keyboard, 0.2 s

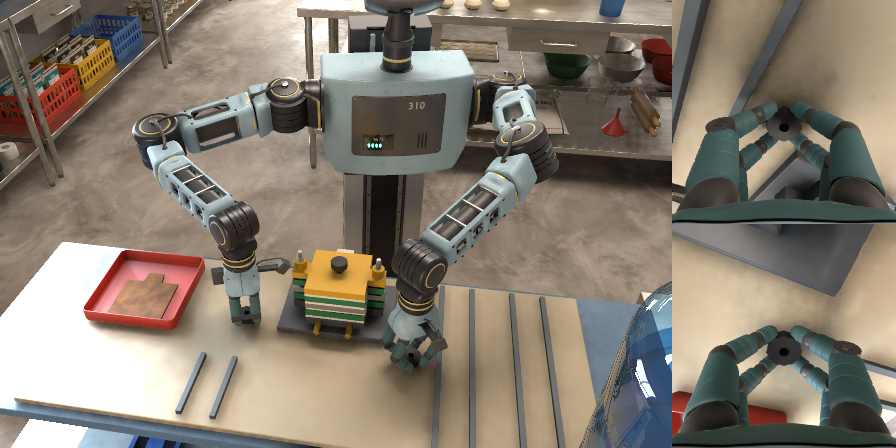R -184 867 839, 0 100 1, 17 0 -99, 12, tips 19 -14 130, 19 14 130, -19 15 130, -19 -15 130. L 127 867 729, 0 100 0, -92 0 -39, 12, tips 19 14 129, 19 -14 130, -19 -14 129, -19 14 130. Base. Camera 897, -1 61 79, 100 1 0

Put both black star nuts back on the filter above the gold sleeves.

R> d3 r14 w1 q2 x12 L> a2 r15 w4 q7 x12
